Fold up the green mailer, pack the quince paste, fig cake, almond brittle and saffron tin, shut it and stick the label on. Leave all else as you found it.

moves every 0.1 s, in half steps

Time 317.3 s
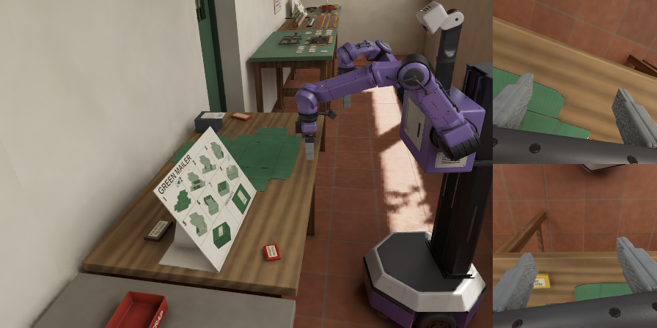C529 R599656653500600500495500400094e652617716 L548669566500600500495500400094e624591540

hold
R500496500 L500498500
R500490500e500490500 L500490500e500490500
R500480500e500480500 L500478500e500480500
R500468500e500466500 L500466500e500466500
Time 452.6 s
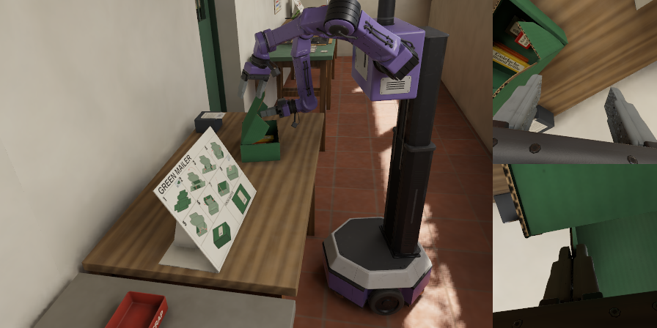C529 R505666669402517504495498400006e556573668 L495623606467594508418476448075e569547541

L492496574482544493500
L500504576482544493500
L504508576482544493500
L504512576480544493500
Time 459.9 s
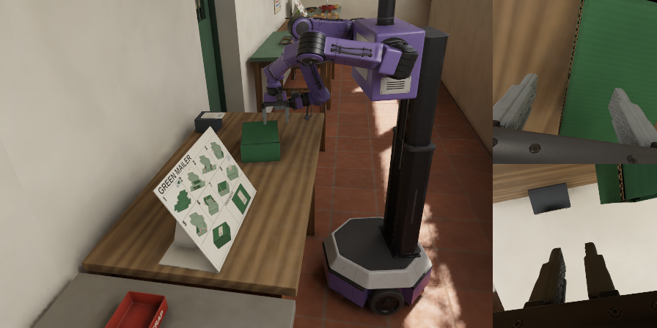C529 R522665685402517505495498400025e553574678 L522666637500600500400500502085e551573569

hold
hold
R482504507516500497505 L481498469508500500460
R462510515532498497500 L462496437516500499460
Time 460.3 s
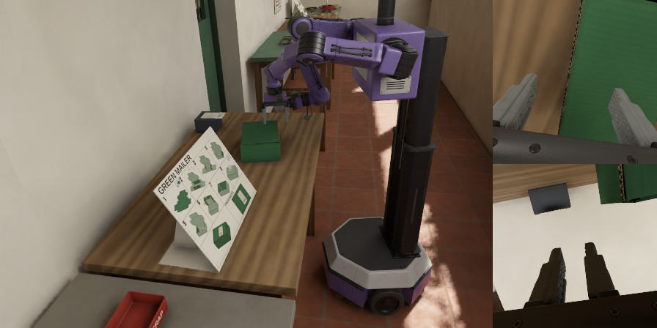C529 R522665685402518505495500400030e553574678 L521666637500600501400500502077e551573568

R445514522544498495500 L445494412520500501460
R441514522550498494500 L443492402522500501460e510516384
R441514524550498494500 L443492400524500501462
R441514524552498494500 L443492400524500501500
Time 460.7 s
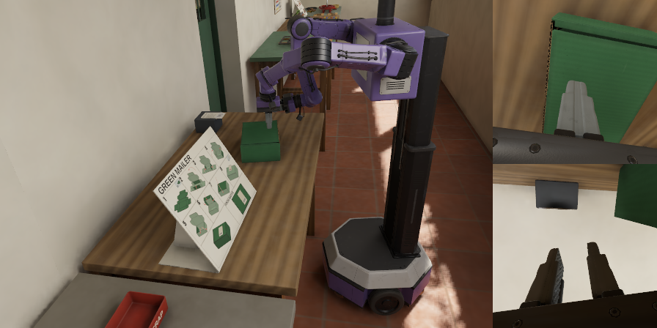C529 R512667689402518508496525403030e553575679 L513664622499599513400499502000e553575550

R441514524550500494500 L443492400524500501500
R439514522550500494500 L445492406522500501500
R439516522550500492500 L460494429
R439516520550498492500e498518498
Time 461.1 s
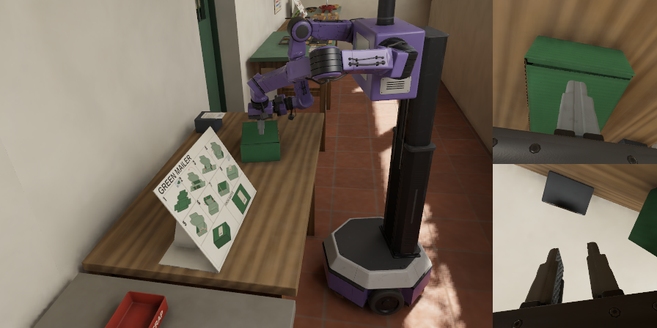C529 R502670692402517513498551414030e553577677 L504663607498597525400498502000e557579535

R441516522552498494500e495520516 L492500486
R441516522550498494500e495520518
R441516522550498494500e494526514
R439516520550498494500e496528504
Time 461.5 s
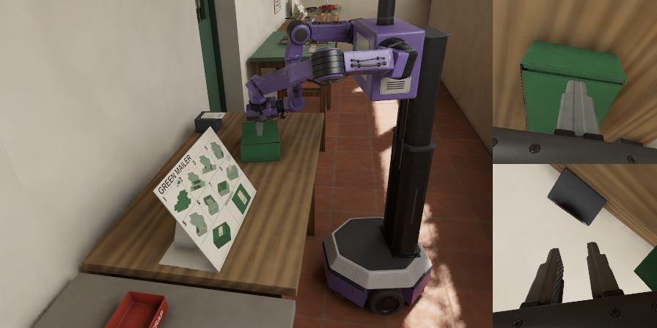C529 R493672695402515516500573432030e552580679 L503663605498597526400498502000e558579534

R439516518552498494500
R441516518552500494500
R441516518550500492500
R441516518550500492500
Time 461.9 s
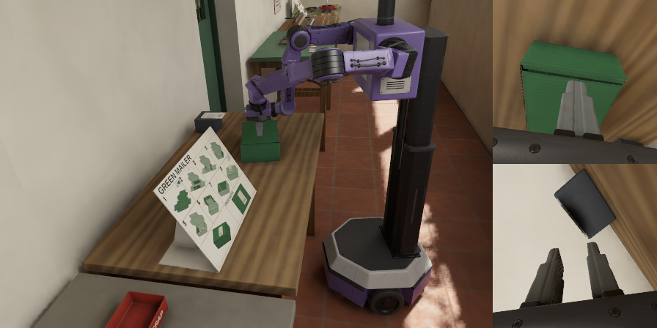C529 R482675698403512520502590456030e552586678 L503663605498597526400498502000e558579534

R439514518550498494500
R441516518550498494500
R439514518550498494500
R442514516548498494500
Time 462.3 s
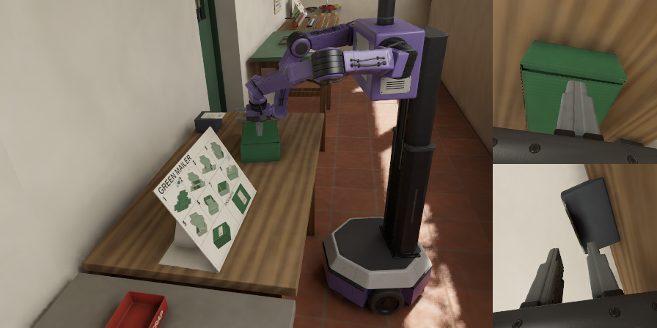C529 R472677701403509522505598483030e552594678 L503663605498597525400498502000e558579534

R458510511536498495500
hold
hold
hold
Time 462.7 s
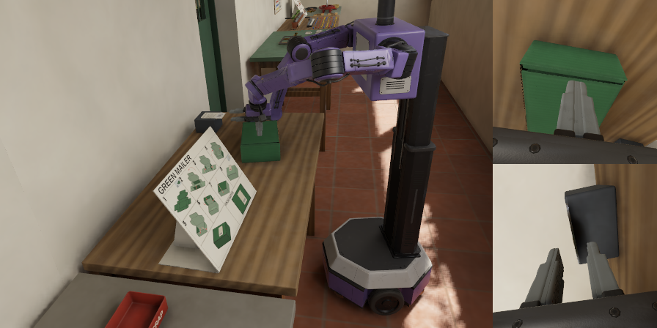C529 R467679702403507522507600498030e552598678 L503663605498597525400498502000e558579534

hold
hold
R460500511
R427500518
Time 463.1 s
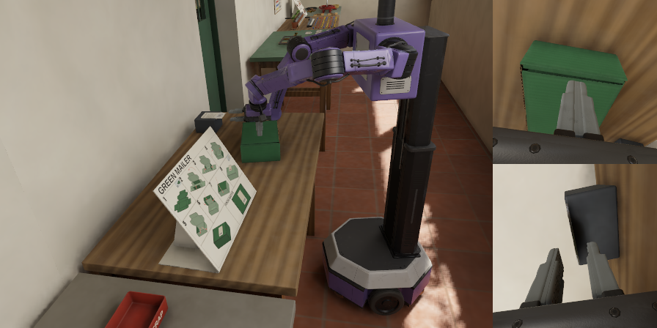C529 R464679703403507522507600498030e552598679 L503663605498597526400498502000e558579534

R421500521
R443500518
hold
R488498504
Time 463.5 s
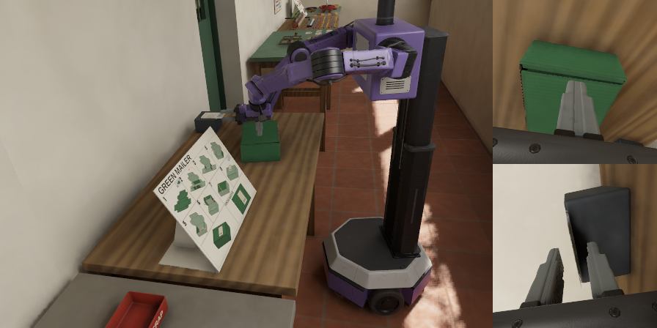C529 R455679705403507522507600498030e553604684 L503663605498597525400498502000e558579534

hold
hold
R500500500
R500500500500500500470
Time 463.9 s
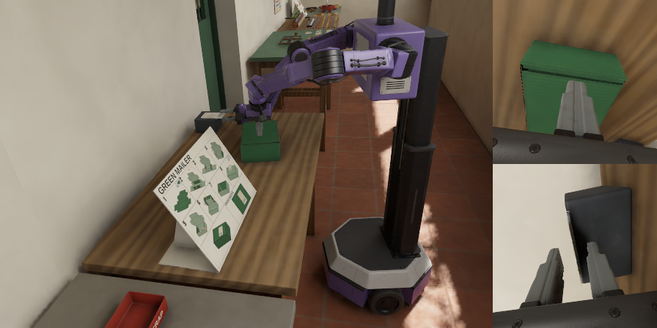C529 R455679705403507522507600498028e553604684 L503663605498597525400498502000e558579534

hold
hold
hold
R502502500
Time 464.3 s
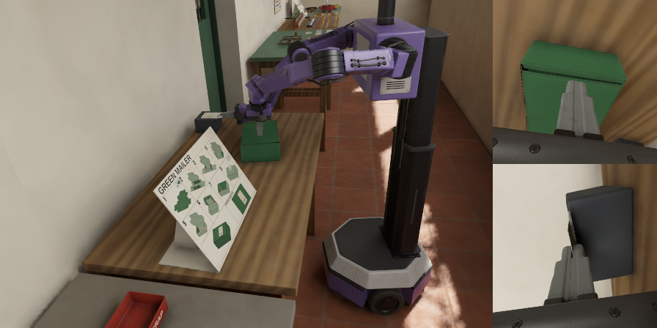C529 R455678705403507522507600498000e553604684 L503663605498597525400498502000e558579534

R512496498
R524490493
R540472489
R552452486
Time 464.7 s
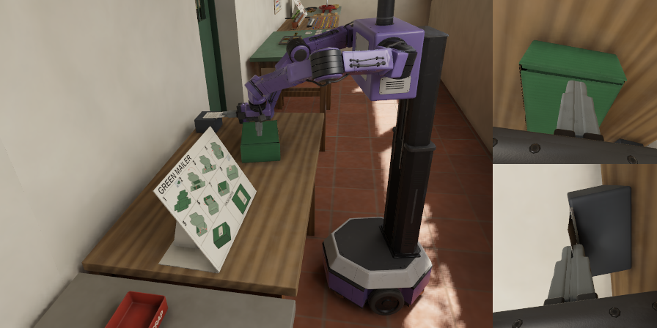C529 R459676704403507522507600498000e552600682 L503663605498597525400498502000e558579534

R550428486e495406472
R546416491e500396490 Le502506494
R530432493e500420500
Re502450506
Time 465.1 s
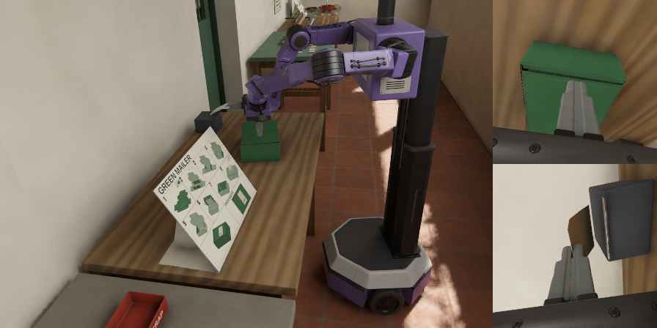C529 R466665703403508522507600498000e552585679 L503663605498597526400498502000e558580534

hold
R502494500
hold
hold
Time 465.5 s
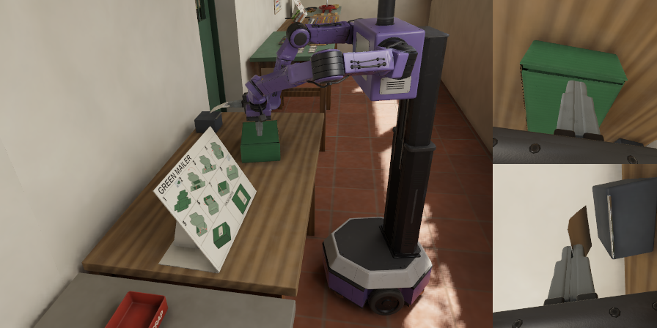C529 R466664703403507522507600498000e552583680 L503663605498597526400498502000e558580534

R523486467e504478488
R548476434e507458482
R567476404500498500500e509450482
R575482392500496498500e510454488
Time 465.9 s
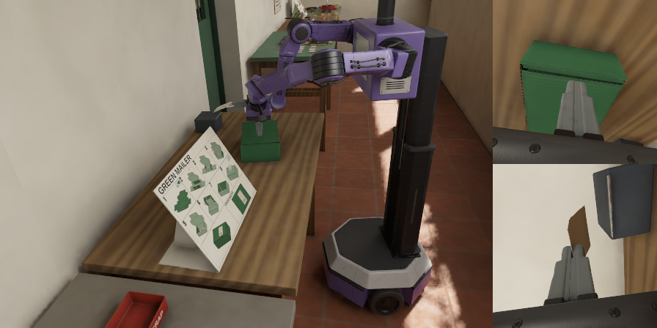C529 R473661693403508522507600498000e553578678 L503663605498597525400498502000e558580534

R576492386500492496500e510460490
R578496385500488494500e508468496
R578500385498486492500e506476500
R578500383498486492500e506482494
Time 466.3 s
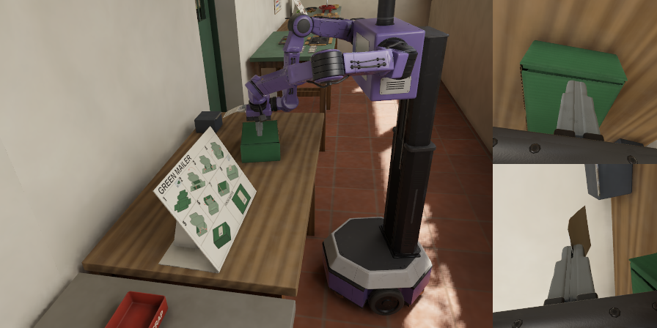C529 R486660675402512516512599498000e554572677 L503663605498597525400498502000e558580534

R578500383498486492500e504488492
R578502381500486492500e504494486
R578502383500486492500e505498476
R578504383498486492500e503504478 L500500500
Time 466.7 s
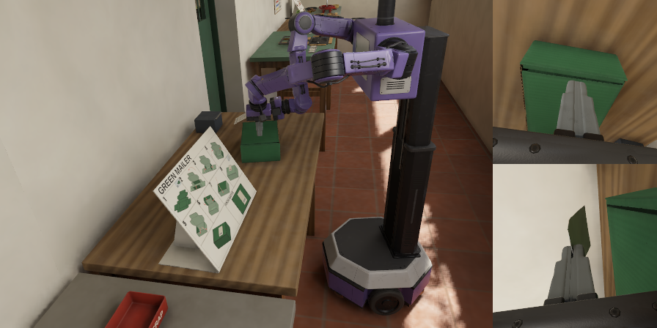C529 R499661657402516509516599499000e555571675 L503663605498597525400498502000e558580534

R578502383498486492500e505506470
R575504390498488492500e505510468
R556518420500490494500e501524474
R533536455e494544488
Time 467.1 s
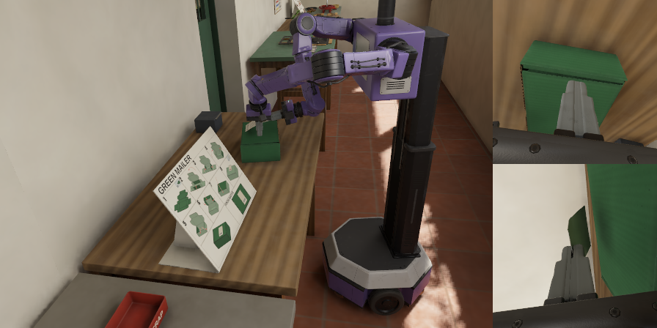C529 R511662641402521503521598500000e556572670 L503663605498597526400498502000e558580534

R515548484e490552498
R512552496
R514548502
R516540499e496544498
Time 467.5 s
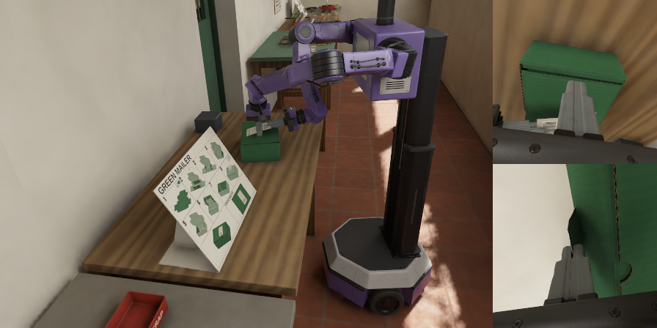C529 R513670640402521502521598500000e554580669 L503663605498597525400498502000e558580534

R512528500e494534508
R508516500e494526514
R504508502
hold
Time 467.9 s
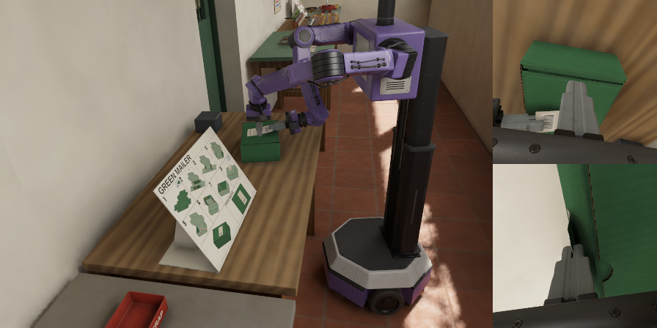C529 R514673640402521502521598500000e554585670 L503663605498597525400498502000e558580534

hold
hold
R500492500500500500514 L501500540
R502488500 L503502580
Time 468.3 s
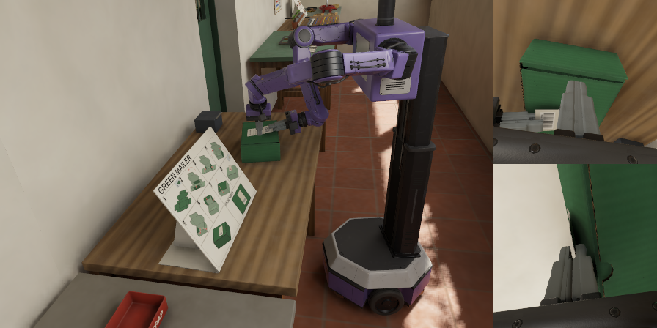C529 R514673640402521502521598500014e554585670 L503663607498597526400498502000e558580534

R512486500 L506504614
R526488501 L506506626
R546490501 L506508628e473512597
R562494496 L506516624
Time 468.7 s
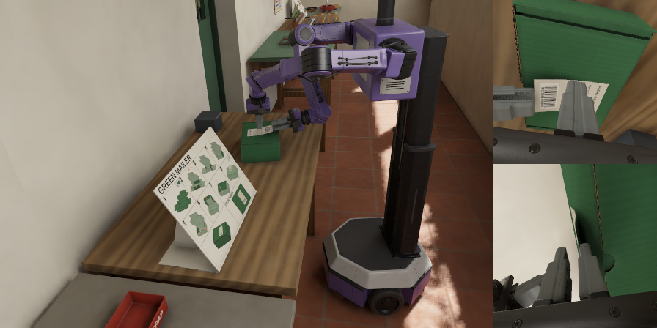C529 R518671640402521502521598500014e554583669 L503664627499597525400498502000e552580549

R568510496e507518472 L506538612502500502500
R560528496e503538480 L505558596
R538552499 L504566566
R514562500e496574512 L501558536
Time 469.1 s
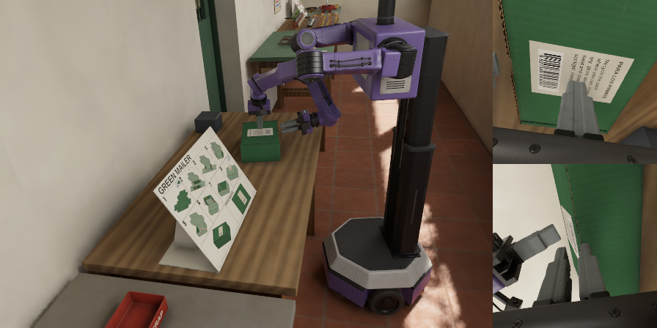C529 R527676640402521502521598500014e555587665 L504673642498597526400498502000e549586563

R494552500e495562522 L500542512
R482530501e493538528 L500524502
Re495514520
R490502500 L500506498500500500540
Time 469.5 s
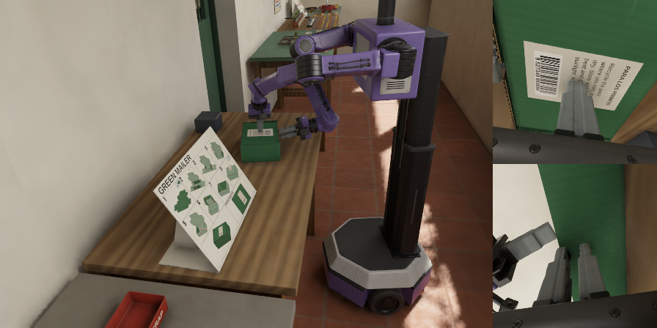C529 R525681640402521502521598500014e554595668 L504676643498597526400497502000e549589566

L500506498500500500540
R496500500 L500506498500500500540
L498506498500500500540
L498504498500500500540
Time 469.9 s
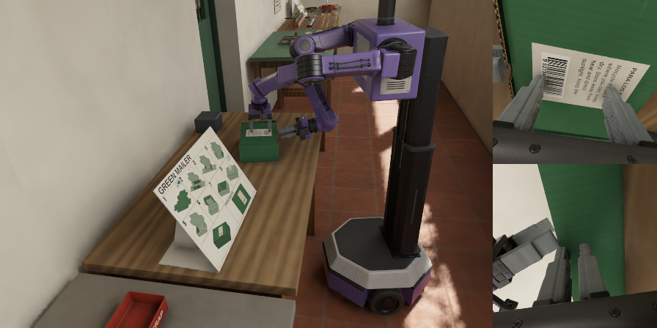C529 R525681639402521502521598500014e554595669 L504676643498597526400497502080e549589565

L498504500500500500517
hold
hold
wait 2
R512488500 L500476500
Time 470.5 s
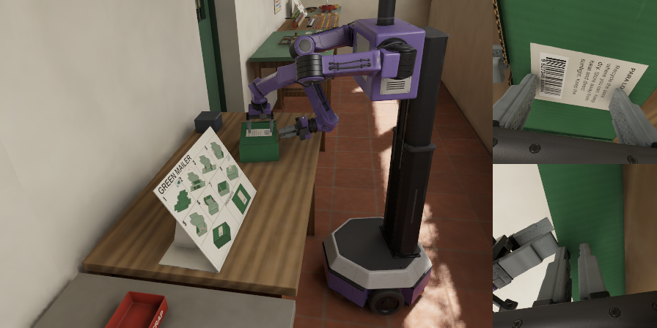C529 R525681639402521502521598500014e554595669 L504676642498597526400497502086e549589565

R522474503500500500540 L498448494
R533446521500500500540 L495426468
R535424543500500500540 L494424436e508454432
R536406559500500500513 L493428412e511460416
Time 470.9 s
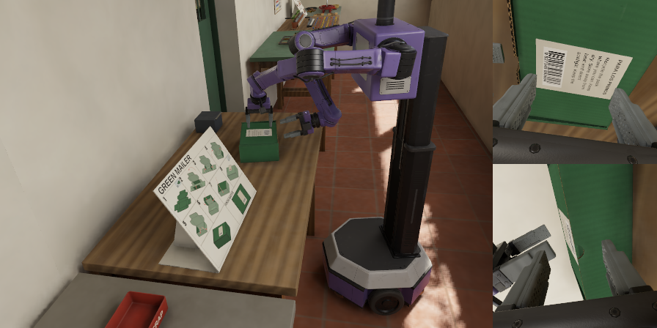C529 R529674642402521501521598500062e554588668 L503667639497597526400497502086e550583560

R534398567 L491430400500502498500
R532396571e511400532 L489432398
R532402569e515406534 L491436402
R524428551500502502500 L494454428
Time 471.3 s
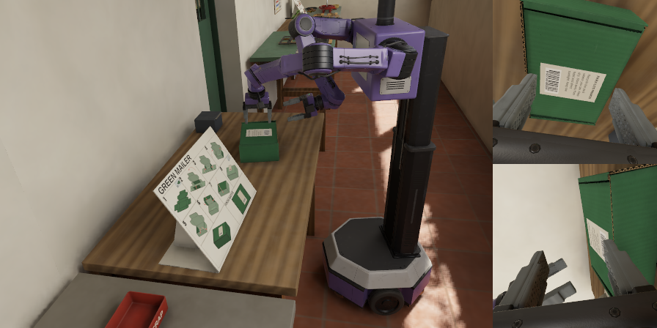C529 R534658653402522501522598500065e555571673 L502656623498596526400497502086e553577546

hold
R504484512 L499490484
R500496504
hold
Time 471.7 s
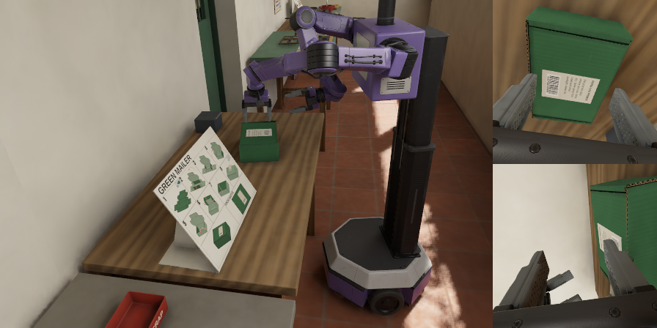C529 R536653657402521502521598500065e556567675 L502653618498597526400497503086e555575542

hold
hold
hold
hold
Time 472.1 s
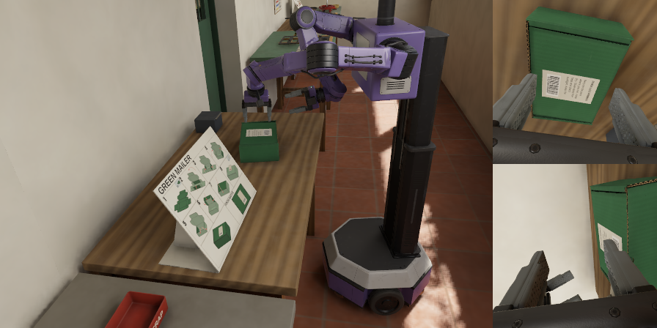C529 R536653657402521502521598500065e556567675 L502653617498597526400498503086e555575542

hold
hold
hold
hold
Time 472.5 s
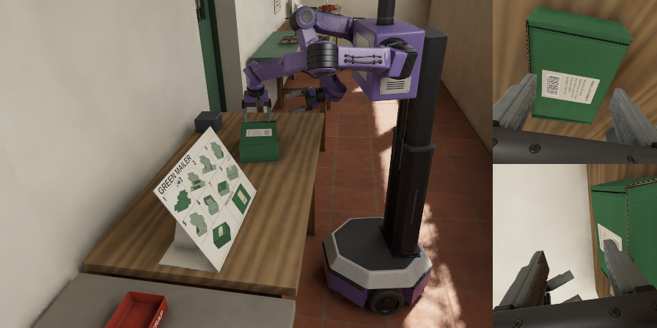C529 R536653657402521502521598500065e556567675 L502653618498597526400498503086e555575542

hold
hold
hold
hold
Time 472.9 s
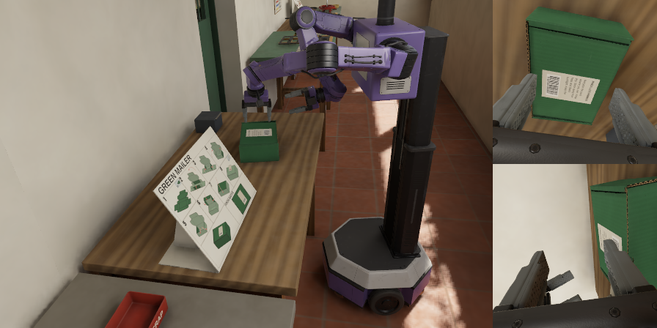C529 R536653657402521502521598500065e556567675 L502653618498597526400498503086e555575542

done
